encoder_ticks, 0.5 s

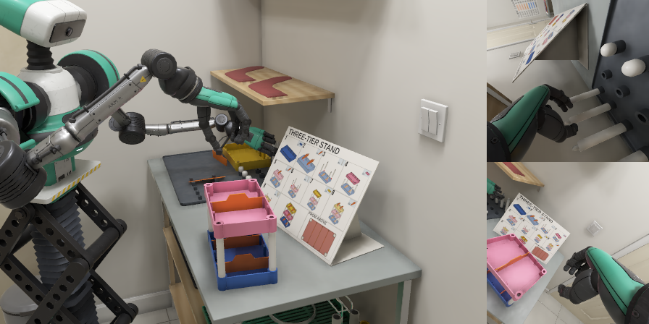R joints 74 50 -44 97 81 -76 -1, 552 -176 398, 12 11 -99, 75 64 16, 29, tips 15 25 124, 21 69 125, 4 69 125, -12 70 122, -28 72 109. L joints -1 42 17 84 80 -33 -115, 544 546 129, 72 51 -46, -58 82 1, 32, tips 15 -23 125, 23 -70 126, 6 -70 126, -10 -40 66, -21 -39 60. Torso joints 326. Base. Camera 802 -1091 694, -21 91 -34, 98 21 -4
2896,2614,1542,3149,2972,1186,2038,29,15,25,124,21,69,125,4,69,125,-12,70,122,-28,72,109,2039,2531,2239,3004,2961,1673,737,32,15,-23,125,23,-70,126,6,-70,126,-10,-40,66,-21,-39,60,326,0,0,2048

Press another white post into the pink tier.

2896,2615,1542,3149,2972,1186,2038,30,15,25,124,21,69,126,4,69,125,-12,70,122,-27,72,109,2138,2519,2198,2886,3007,1662,640,32,15,-23,125,23,-70,126,6,-70,126,-10,-40,66,-21,-39,60,326,0,0,2048
